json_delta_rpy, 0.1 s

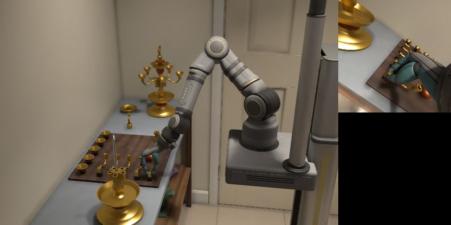R 461 131 45, 0 24 -97, 100 1 0, 6, tips 12 29 105, 18 48 106, 4 47 105. Base. Camera 146 1336 857, 17 -89 -42, -98 -18 -2

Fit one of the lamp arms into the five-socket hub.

{"arm": {"grip": 0.00}}
